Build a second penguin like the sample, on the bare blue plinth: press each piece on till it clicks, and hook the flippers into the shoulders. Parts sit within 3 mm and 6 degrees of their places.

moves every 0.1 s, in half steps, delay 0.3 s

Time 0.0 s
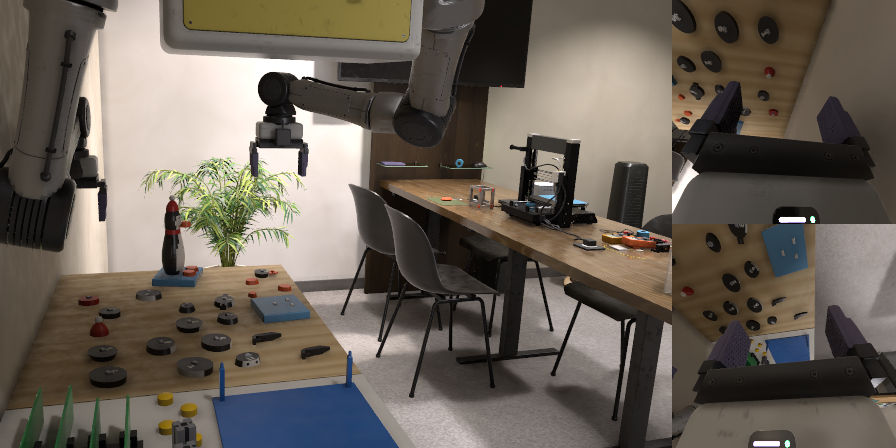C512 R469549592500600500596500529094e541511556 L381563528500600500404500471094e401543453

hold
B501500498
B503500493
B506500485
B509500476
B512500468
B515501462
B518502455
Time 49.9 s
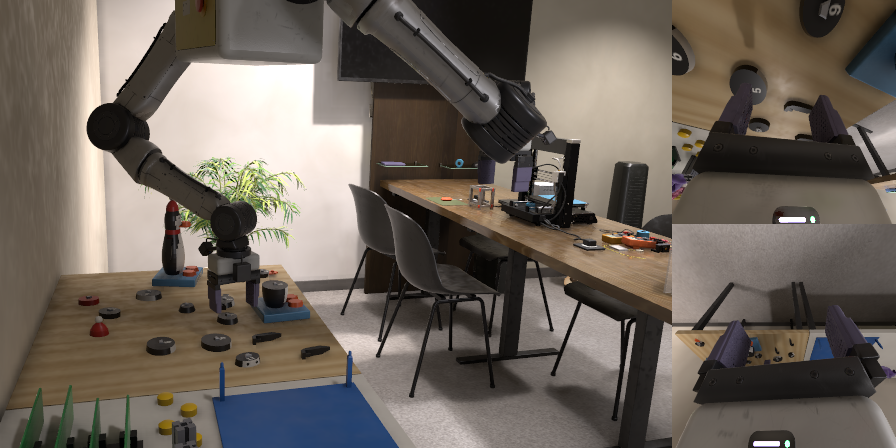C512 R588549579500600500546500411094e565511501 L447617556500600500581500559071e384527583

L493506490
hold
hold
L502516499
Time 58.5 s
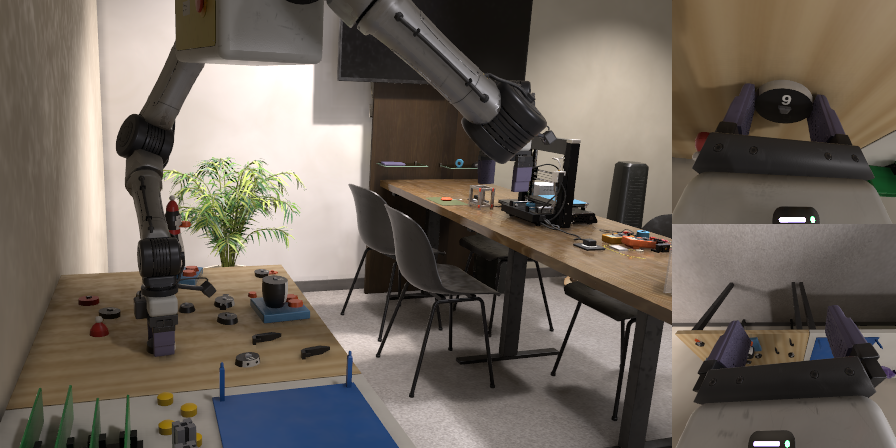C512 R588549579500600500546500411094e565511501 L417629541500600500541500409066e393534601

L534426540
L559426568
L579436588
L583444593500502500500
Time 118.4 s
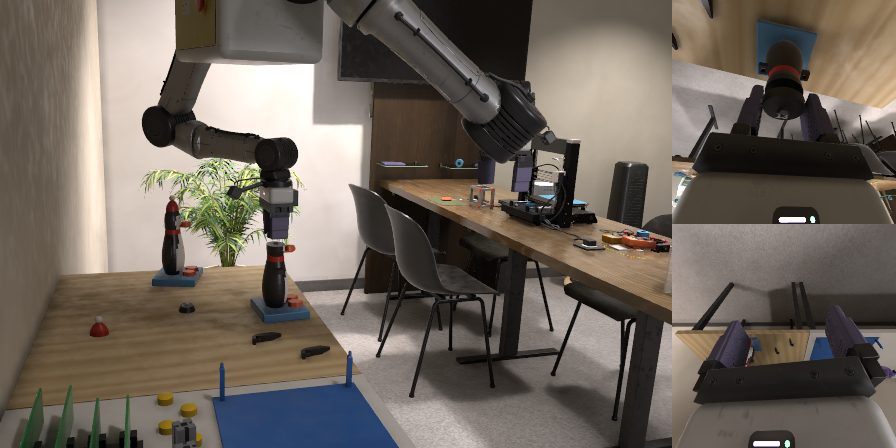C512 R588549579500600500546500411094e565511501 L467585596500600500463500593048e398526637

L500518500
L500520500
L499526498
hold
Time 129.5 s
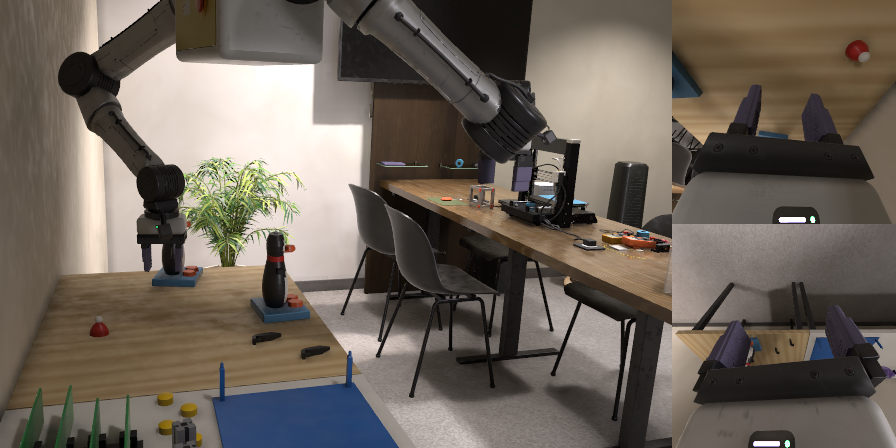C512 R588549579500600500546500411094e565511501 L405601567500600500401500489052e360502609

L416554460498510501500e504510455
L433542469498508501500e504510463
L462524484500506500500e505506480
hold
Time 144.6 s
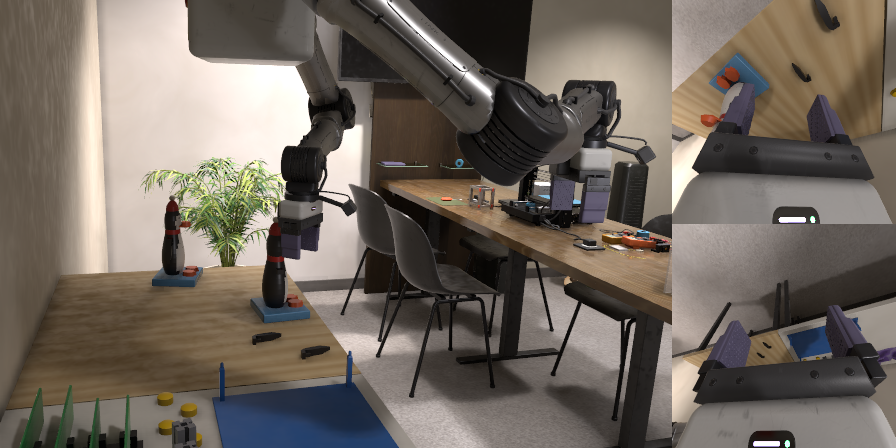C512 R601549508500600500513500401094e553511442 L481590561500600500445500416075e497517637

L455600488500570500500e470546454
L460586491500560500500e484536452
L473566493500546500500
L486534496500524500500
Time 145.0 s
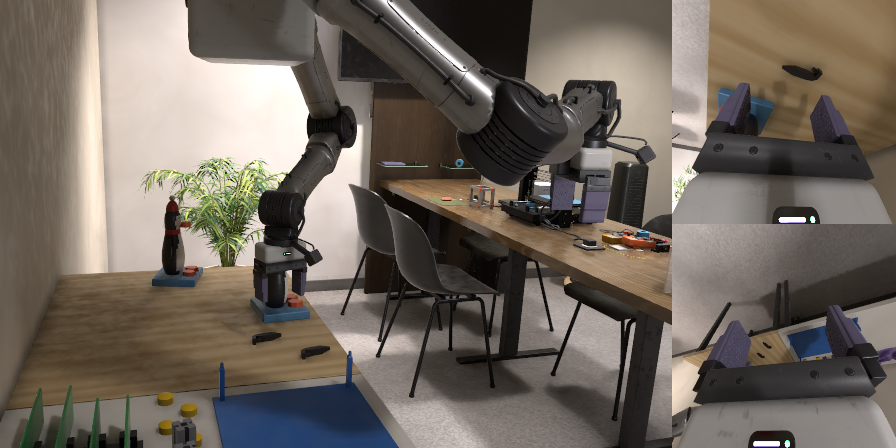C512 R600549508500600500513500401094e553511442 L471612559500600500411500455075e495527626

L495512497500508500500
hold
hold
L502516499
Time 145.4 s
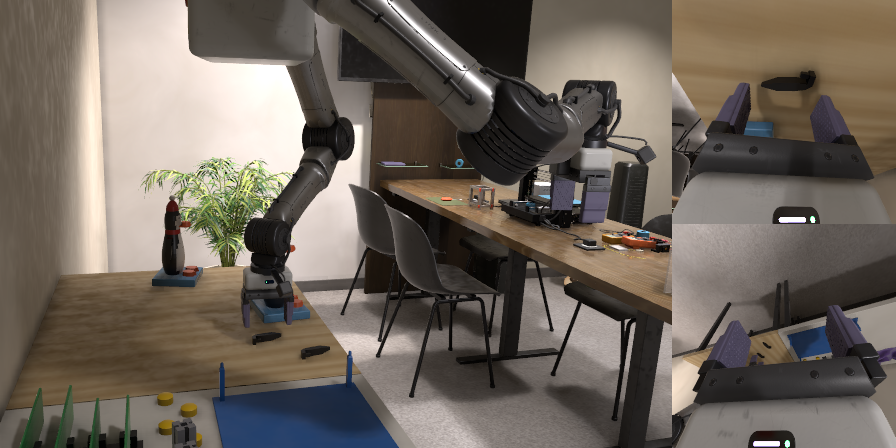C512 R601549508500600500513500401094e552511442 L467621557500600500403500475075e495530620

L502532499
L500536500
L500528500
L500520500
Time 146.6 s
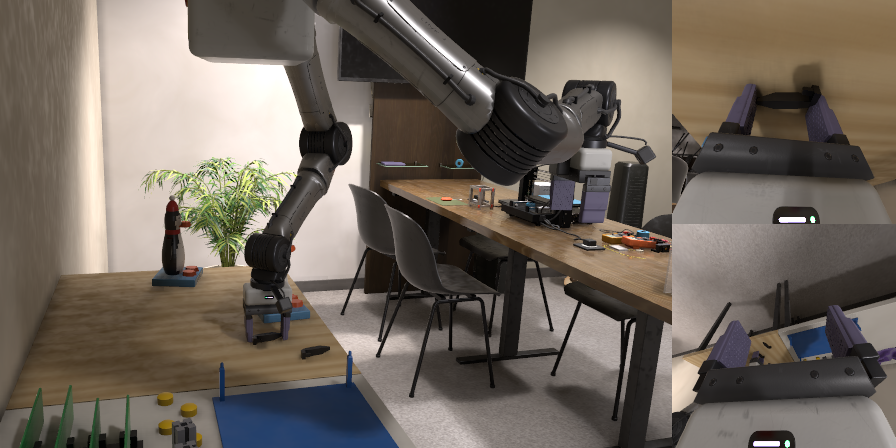C512 R601549508500600500513500401094e552511442 L467629557500600500403500475062e494533616

L501466502504480491500
L501464504505458480500
L501466504506438469500
L500468506504424462500
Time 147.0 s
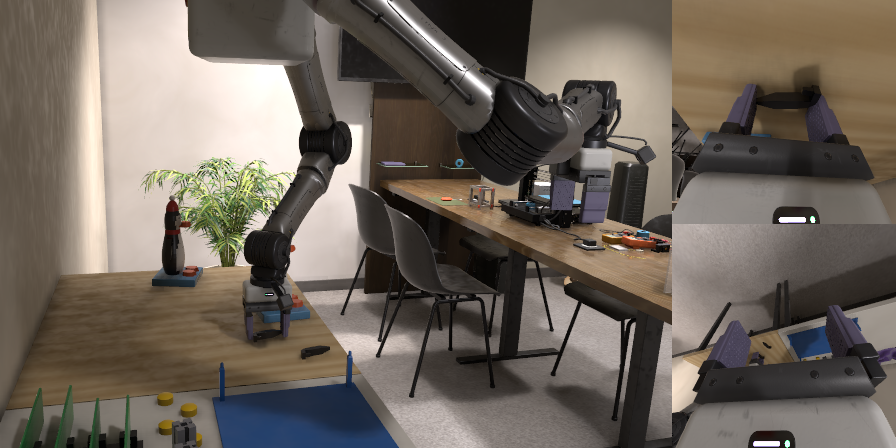C512 R601549508500600500513500401094e552511442 L468626558503600501405503469062e493532618

L498468509499420459500
L496470514493420454500
L494470516491422453500
L490472517484424451500
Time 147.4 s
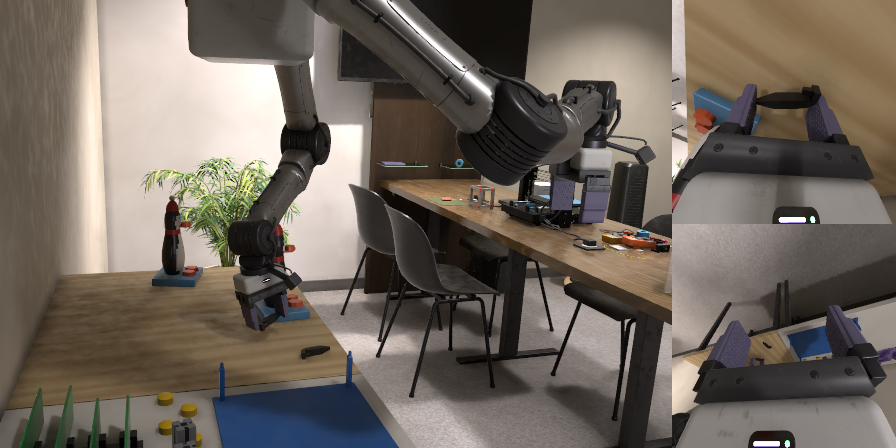C512 R601549508500600500513500401094e552511442 L468619559524597509435523428062e478533622

L488474518479428448500
L487474518474432445500e436502493
L485474519469434444500e443502489
L487476518465438443500e447500488
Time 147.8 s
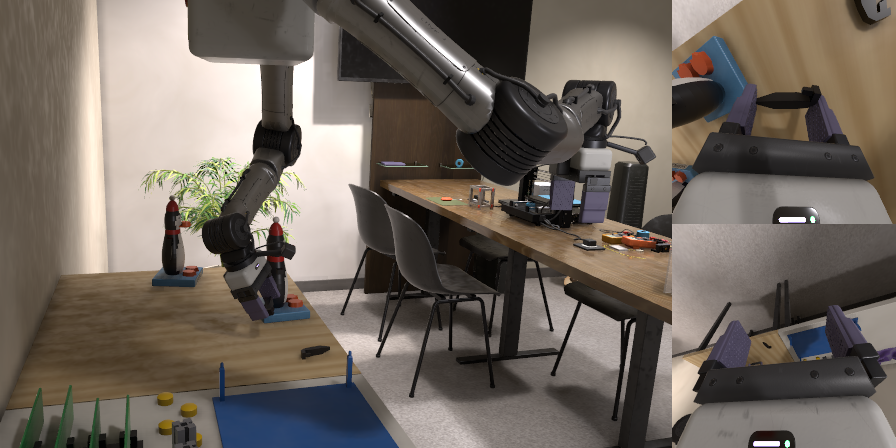C512 R601549508500600500513500401094e553511442 L466613562548585520491527404062e461533622

L483476520463440442500e448498484
L483478520458446441500
L485478521456450440500
L495480526451454439500
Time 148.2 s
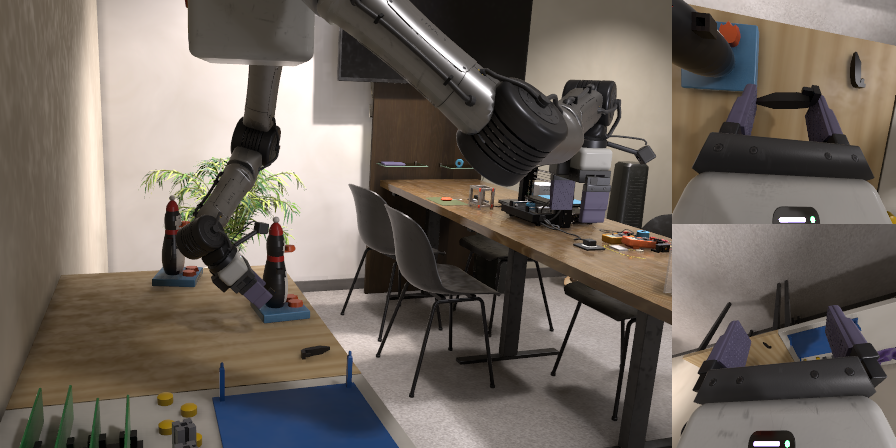C512 R601549508500600500513500401094e553511442 L463608567569567528541496409062e450533620

L504484528448460436500e446490484
L513488530446466434500e445490482
L516490527444470435500e454494478
L526492524442476435500e465500473
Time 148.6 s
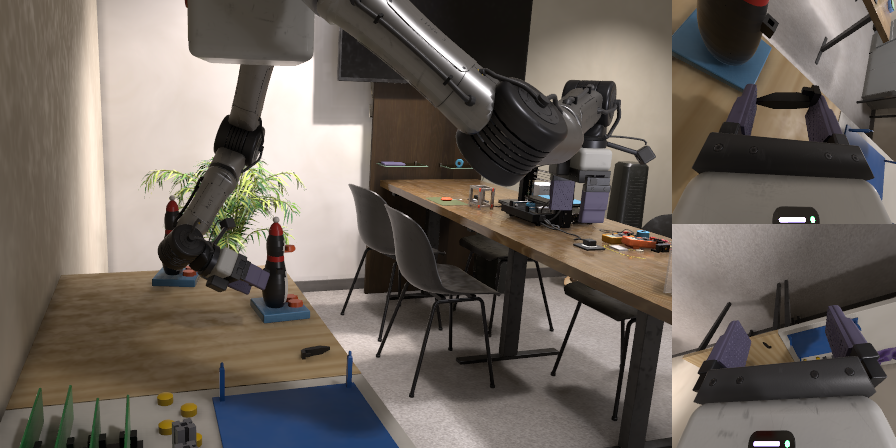C512 R601549508500600500513500401094e553511442 L462604572584543534554446435062e440532617

L527494521442482435500e468502468
L523494521443488439500e471502465
L523496521449492444500e475504463
L532500526467496464500e486502481
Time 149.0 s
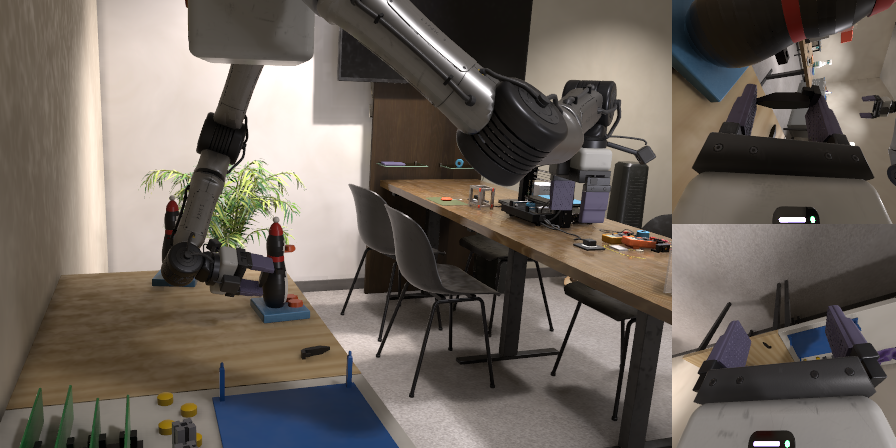C512 R601549508500600500513500401094e553511442 L466602577591516537527407474062e432532612

L539504528485498484500e503502503
L531502522495500495500e509500510
hold
hold
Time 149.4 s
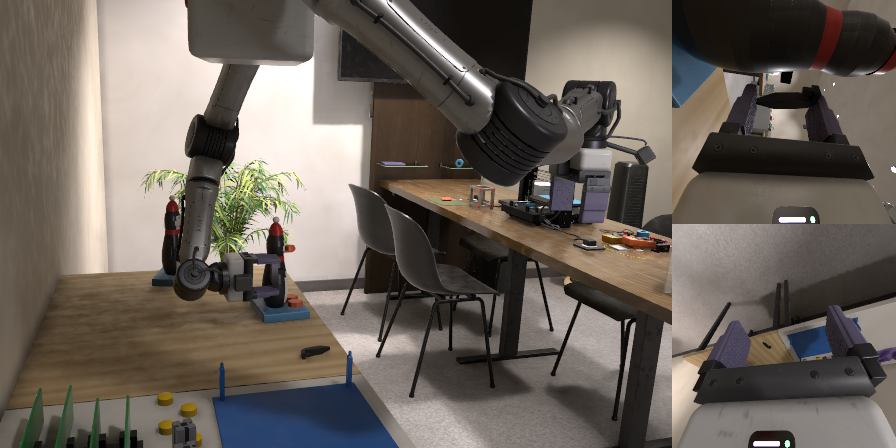C512 R600549508500600500513500401094e553511442 L473602582592500538501400499062e429532608

hold
hold
L500504500
L500508500502500499500
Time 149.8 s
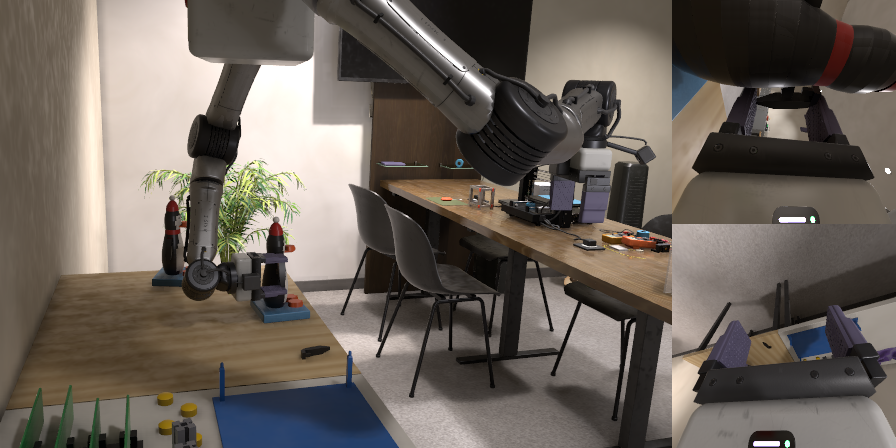C512 R601549508500600500513500401094e553511442 L474602583592500538500400500062e430532608

L499512498
L499510498
L500508500
L501508502
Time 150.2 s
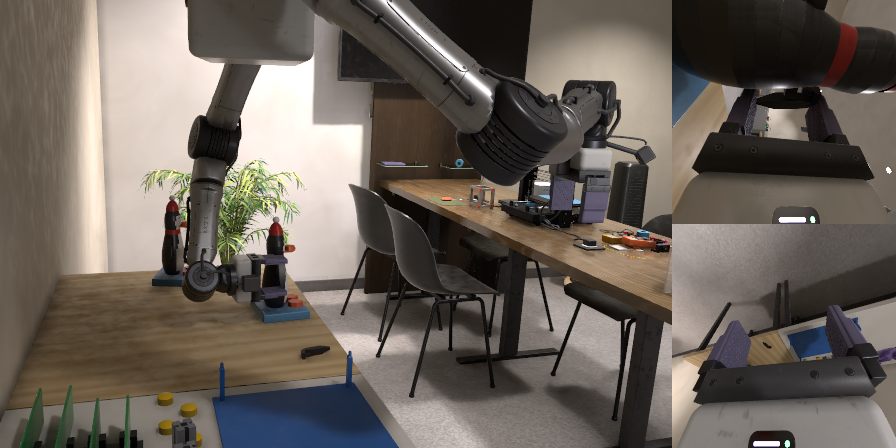C512 R601549508500600500513500401094e553511442 L474603583592500538500400499062e431533607

L501510502
hold
hold
hold
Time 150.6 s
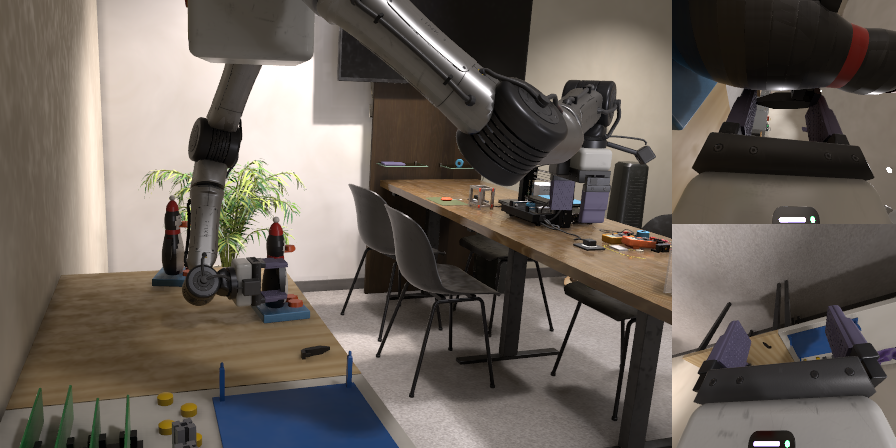C512 R601549508500600500513500401094e553511442 L474605583592500538500400499062e431534605

L500502500
L499504498
L499508498
L500508500
L500506500
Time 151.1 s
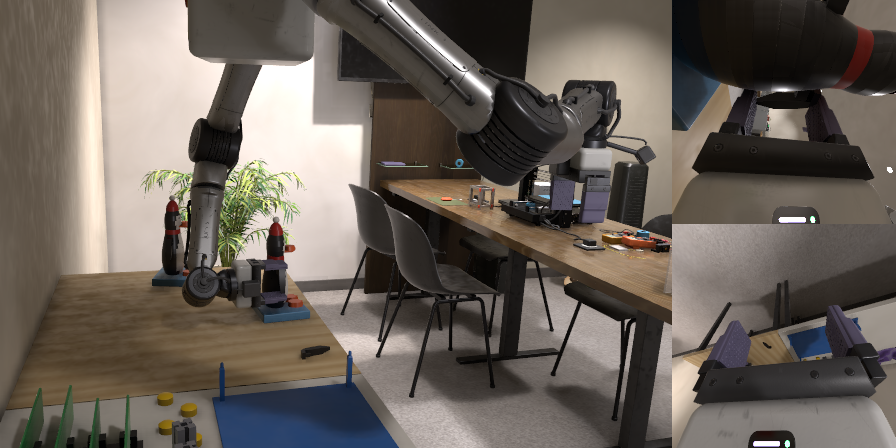C512 R601549508500600500513500401094e553511442 L474606583592500538500400499062e431534605

hold
hold
L500502500500500500510
L500502500500500500508
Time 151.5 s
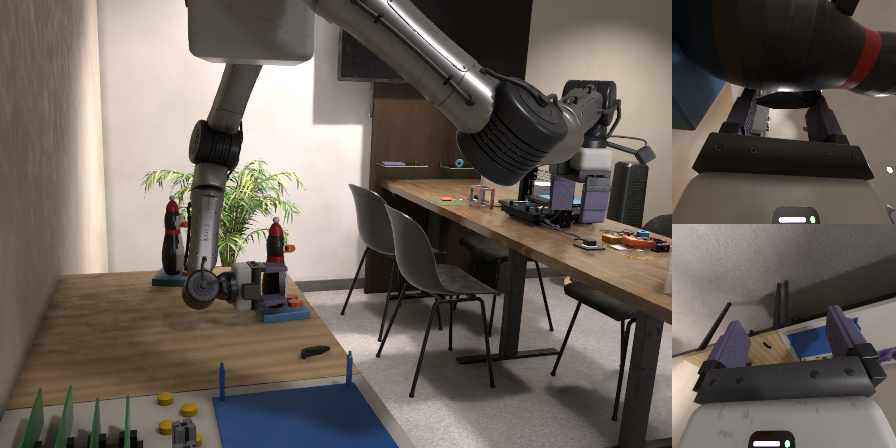C512 R601549508500600500513500401094e553511442 L474607583592500538500400499062e432535603

hold
hold
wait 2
L498500501
L479500492497500505500
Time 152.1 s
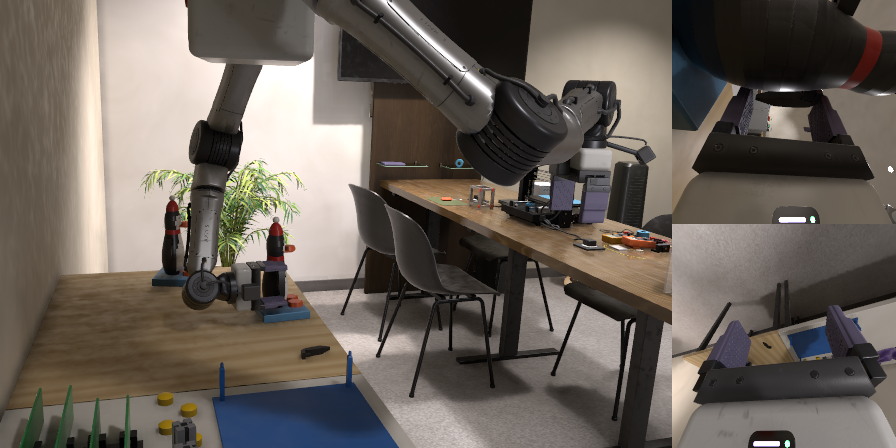C512 R601549508500600500513500401094e553511442 L474607583592500538500400499070e432535603

L460500478495500512500
L468506453488500537500
L498512434480500560506
L533516426472500577500
L555520424470502584500e509488537
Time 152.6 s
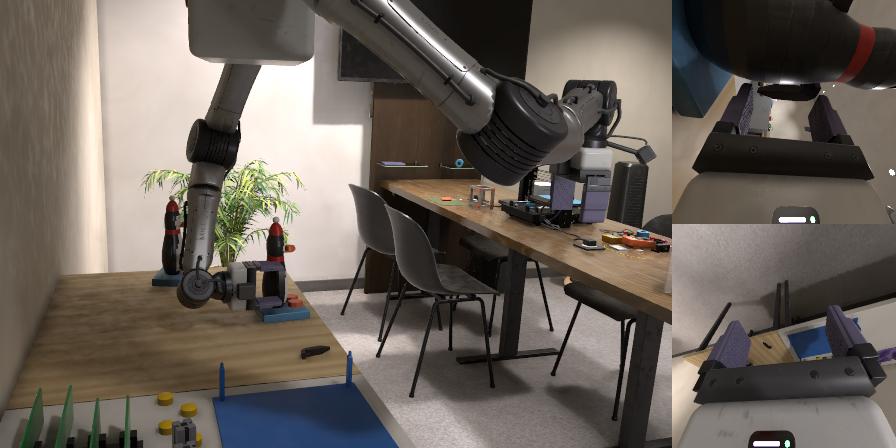C512 R600549508500600500513500401094e553511442 L469607580592507538506400502070e428533604

L563524424468504586500e521502521
L562528426468506584500e514512490
L556532428469504580500e504520457
L552534429468504578500e514530434
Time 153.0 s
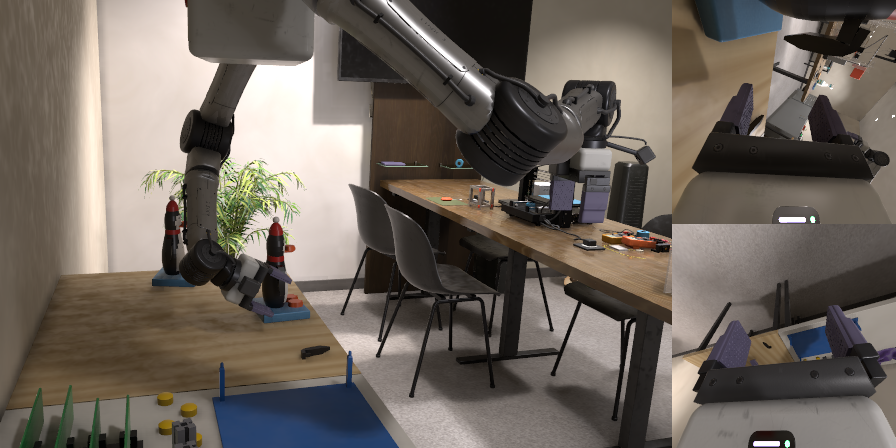C512 R600549508500600500513500401094e553511442 L476611565573561532558421519073e428530610

L550534434469506573500e544540435
L543530440471506567500
L528522459478504548500
L511508480488502524500
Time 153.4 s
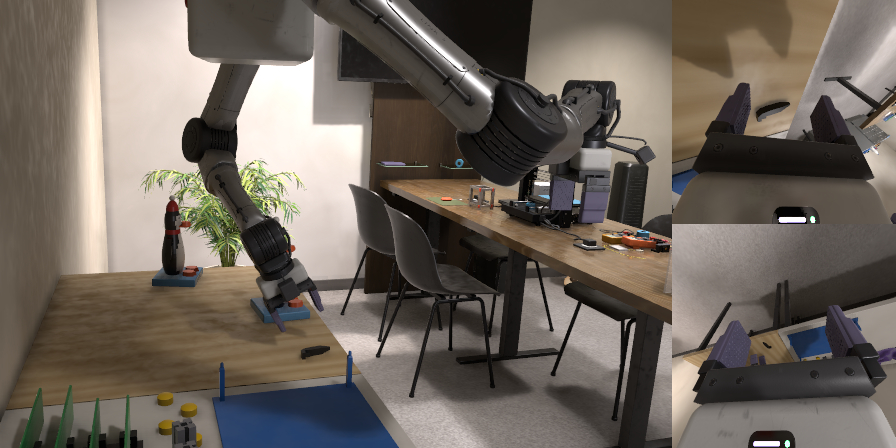C512 R600549508500600500513500401094e553511442 L488618550528595512591470530076e432536599

L497502497
hold
hold
L498510501
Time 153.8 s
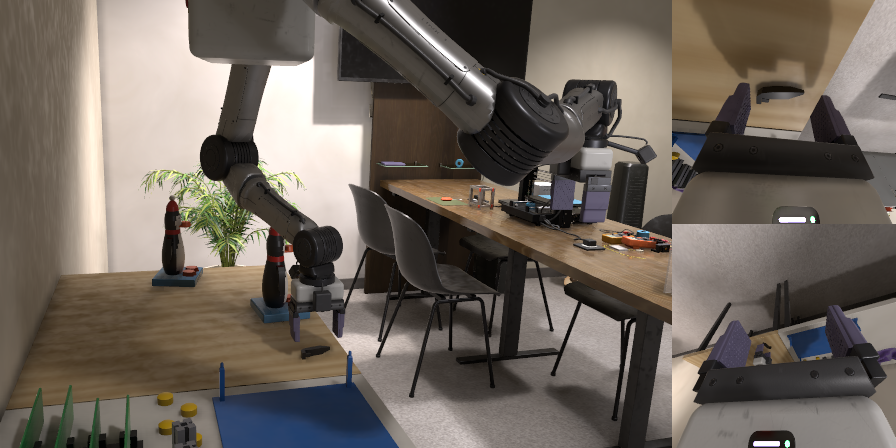C512 R601549508500600500513500401094e553511442 L493621543500600499596500529076e441541596

L496526501
L498534501
L500532500
L500524500
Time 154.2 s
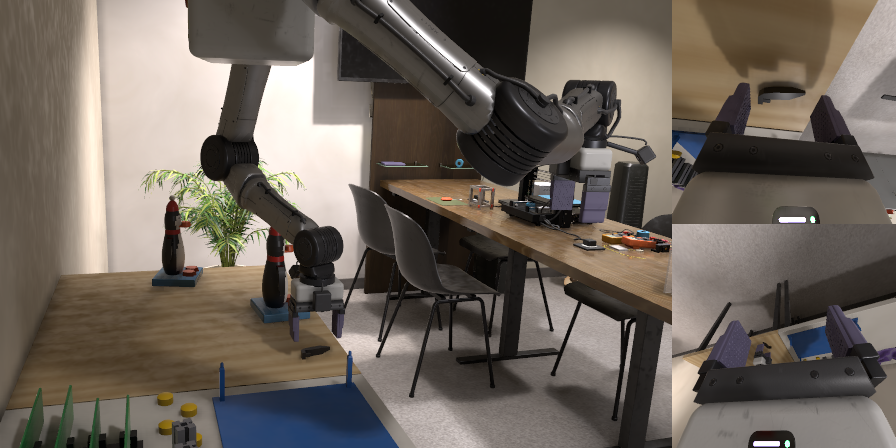C512 R601549508500600500513500401094e553511442 L493623543500600500596500529076e442541595

L500516500502500499460
L500508500502500499460
L500502500500500500460
L500500500
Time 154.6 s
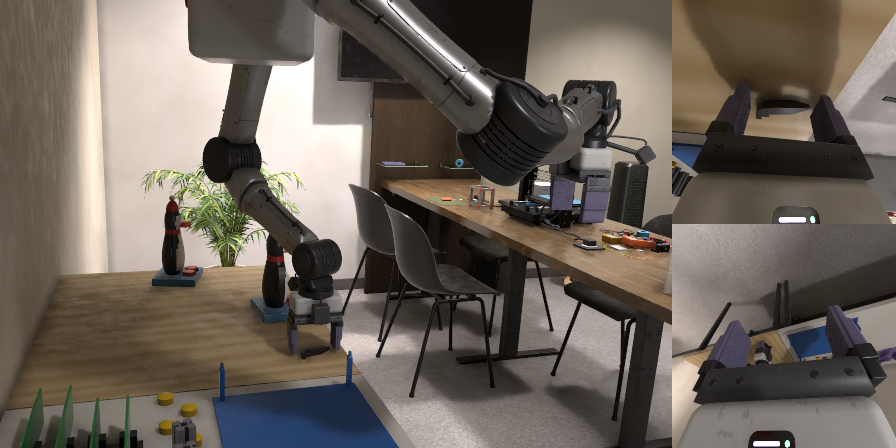C512 R601549508500600500513500401094e553511442 L493629543500600500596500529076e443542593

L500500500500500500460
L500500500500500500460
L500500500500500500490
L501482504497500505490
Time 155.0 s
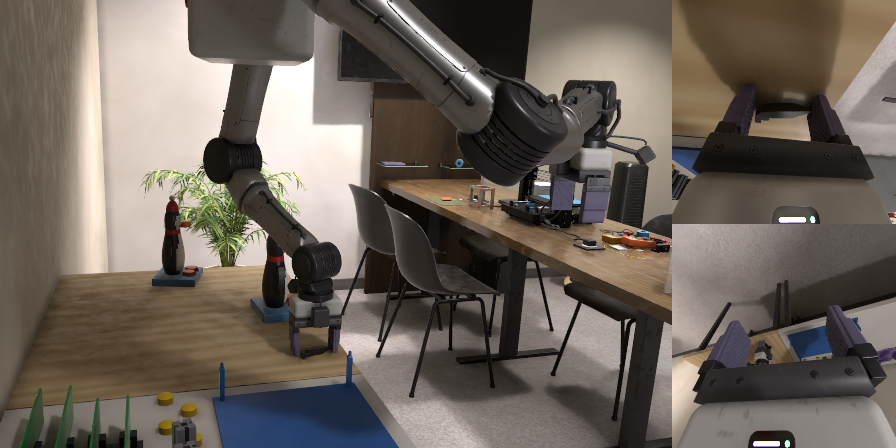C512 R601549508500600500513500401094e553511442 L493629543500600500596500529062e444542593

L502452508495500512490
L510432535491498526500
L519426567485496542500
L529432596479496552500
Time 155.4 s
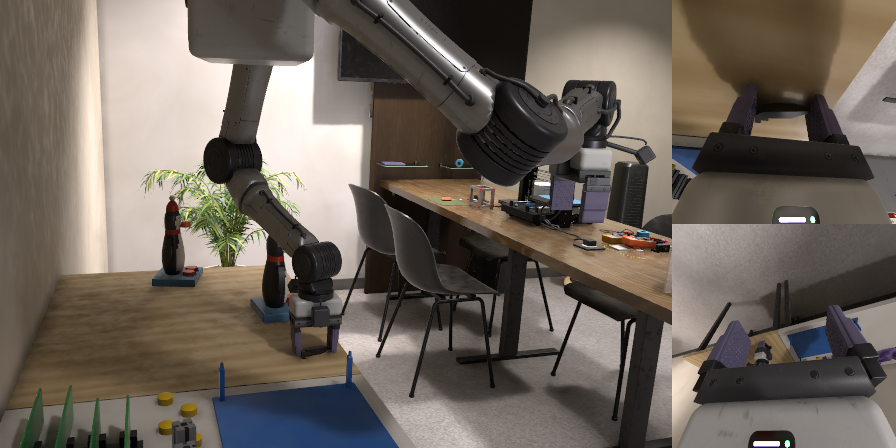C512 R601549508500600500513500401094e553511442 L493627543498600499596502529062e443541595

L535440608476498555500
L533446613477498557500
L529450616479496556500
L511456619481496556500
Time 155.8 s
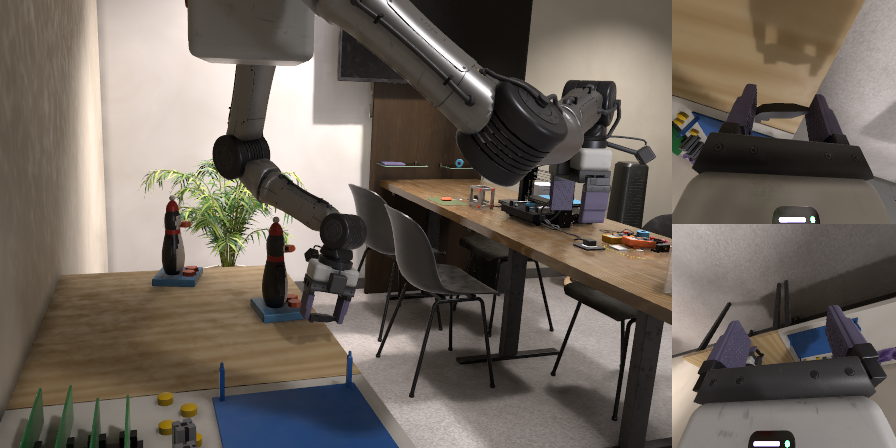C512 R601549508500600500513500401094e553511442 L497612558469594488590533529062e451539610

L487466622479498556500e549468563
L457478618479498556500e549456577
L437488614481498556500e549450577
L420496604481498556500e545456562
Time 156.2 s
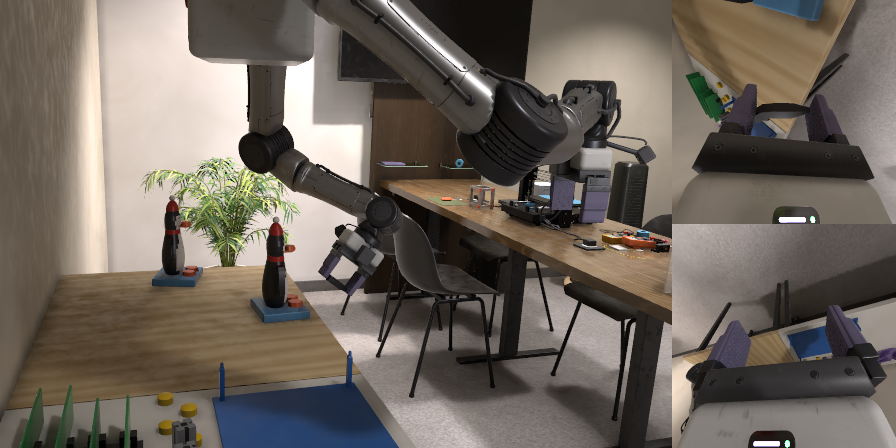C512 R601549508500600500513500401094e553511442 L501603582436572473569569523062e462534622

L409500595481498556500e545468539
L399502569482498555500e538484516
L388502536482500553500e527502494
L392506502485500542500e506514484
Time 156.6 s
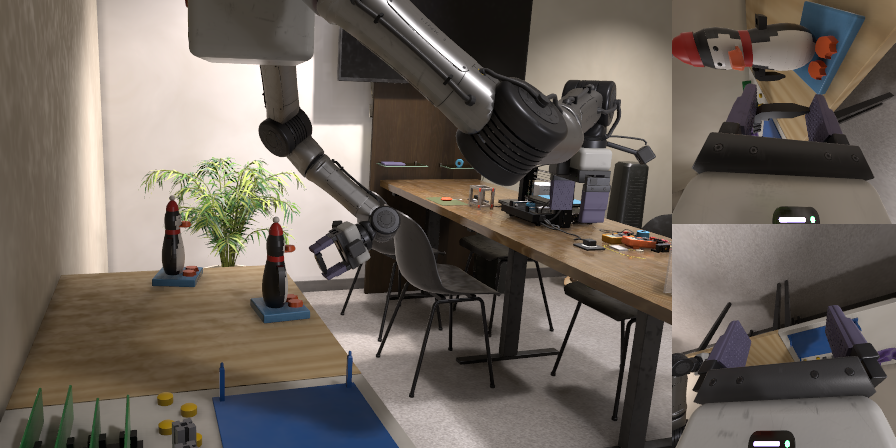C512 R601549508500600500513500401094e553511442 L487601605414537464535593512062e472525635

L410508478492502523500e484514486
L445506474496502509500
L477502484
hold
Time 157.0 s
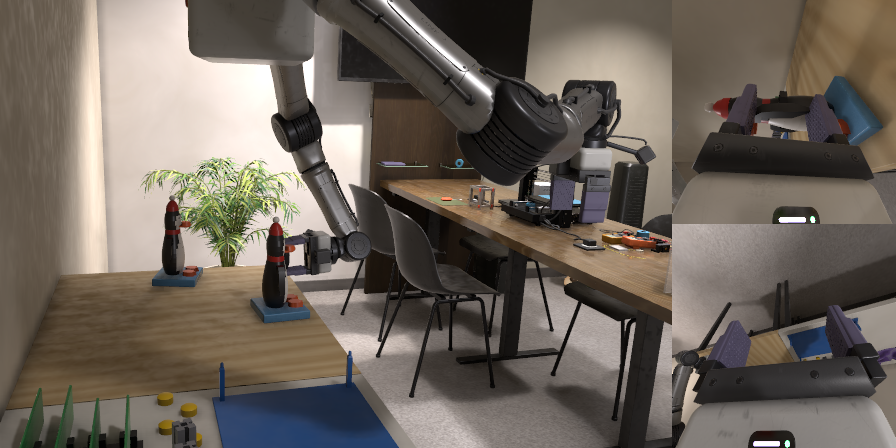C512 R600549508500600500513500401094e553511442 L466601611408502461502600501062e474526634

hold
hold
L498502501
L499506502
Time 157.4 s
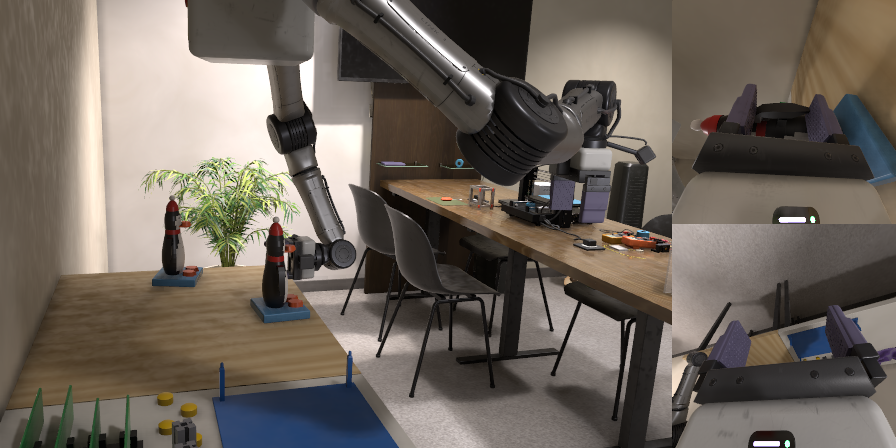C512 R601549508500600500513500401094e553511442 L461602608408500462500600500062e472527633

L499510504500498500500
L501510504
L501508502
L501508498
L501510498
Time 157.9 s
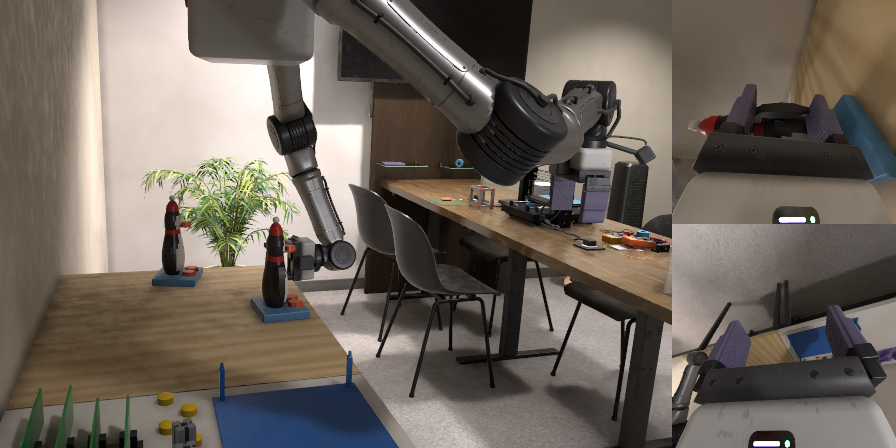C512 R601549508500600500513500401094e553511442 L461603609408500461500600500062e473528632

L500510500
hold
hold
hold
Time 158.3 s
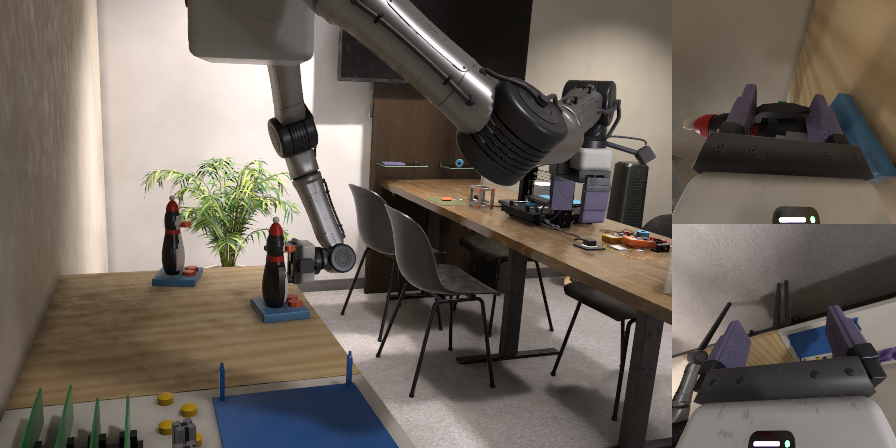C512 R601549508500600500513500401094e553511442 L461605609408500461500600500062e474529629

hold
L500504500
L500508500
L500508500
L500506500
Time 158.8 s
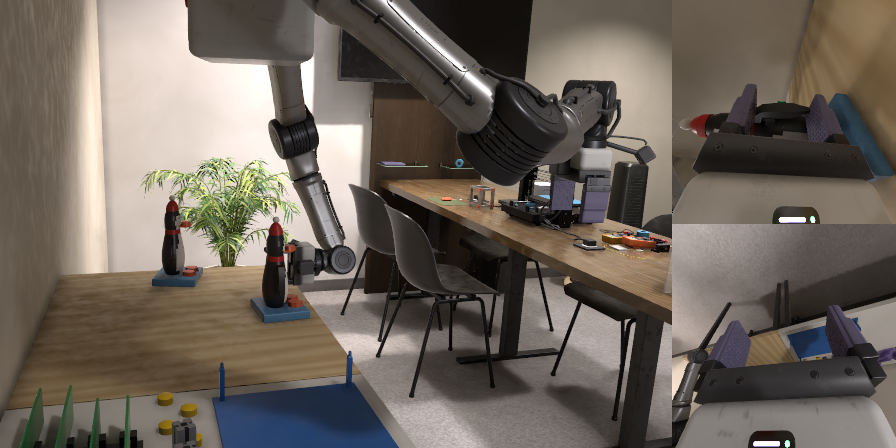C512 R601549508500600500513500401094e553511442 L461605609408500461500600500062e474529629

hold
hold
L500500500500500500510
L500500500500500500508
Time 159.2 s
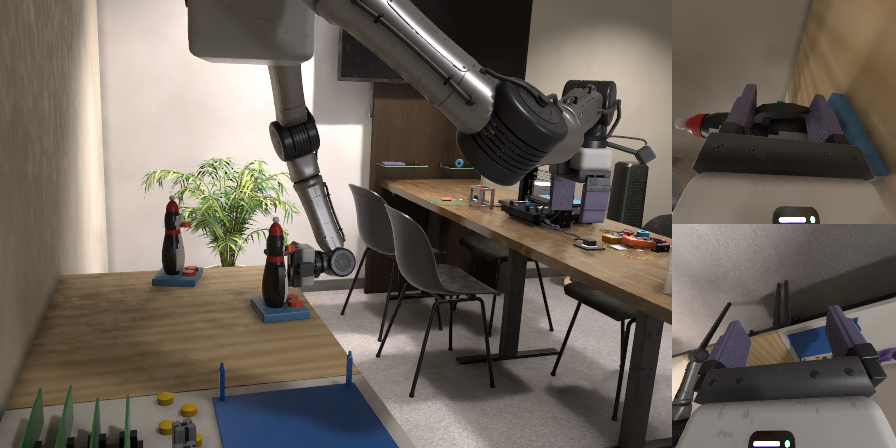C512 R601549508500600500513500401094e553511442 L461607609408500461500600500062e475530627

hold
hold
hold
hold
L504500501
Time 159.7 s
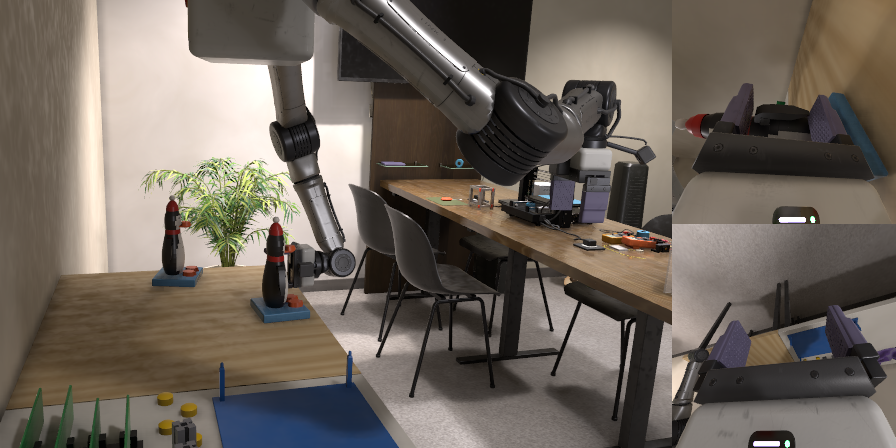C512 R601549508500600500513500401094e553511442 L461607609408500461500600500070e475530628

L526500511
L555496524
L583478535
L595462539e559478518
L586458540e561470524
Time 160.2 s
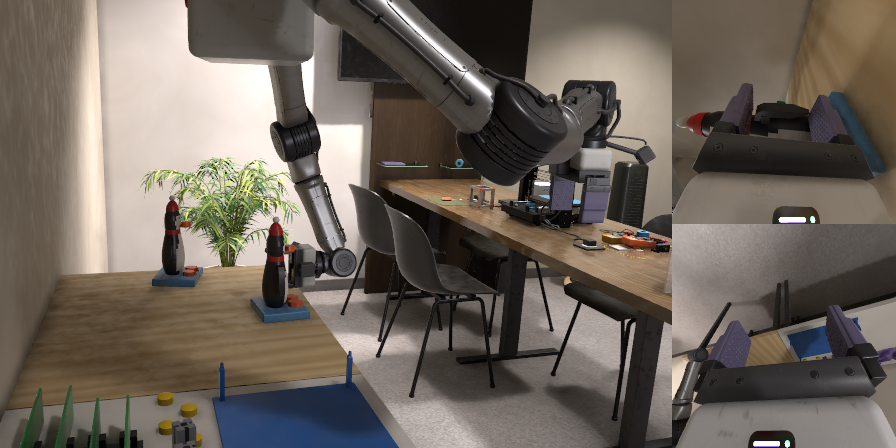C512 R600549508500600500513500401094e553511442 L464607610408500461500600500070e478531626

L567464531e551474517
L535480515
L510494505
L498500501
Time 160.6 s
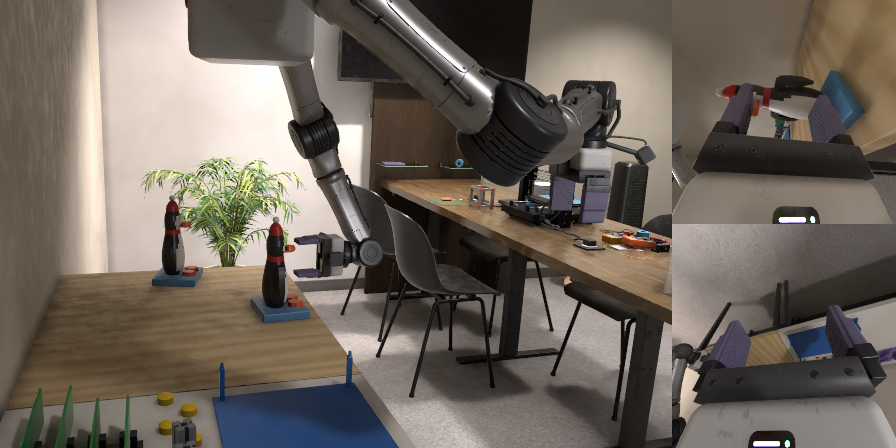C512 R601549508500600500513500401094e553511442 L482600618408500461501600500070e490526630

hold
hold
hold
hold
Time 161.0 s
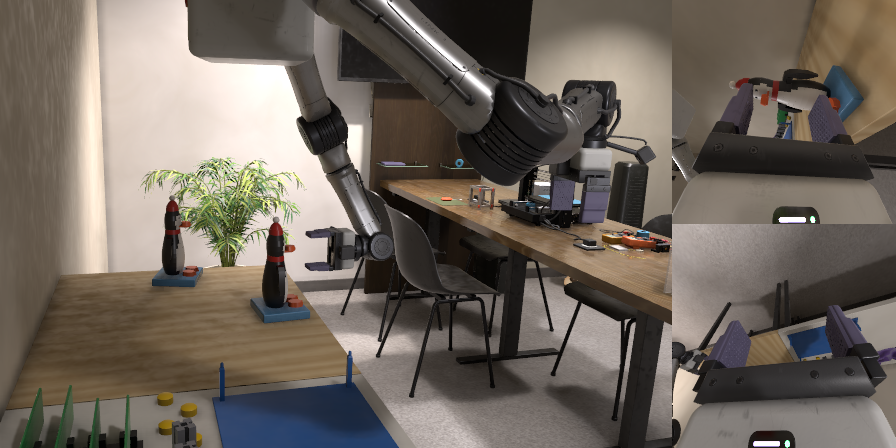C512 R601549508500600500513500401094e553511442 L485598619408500461500600500070e491525630

hold
hold
hold
hold
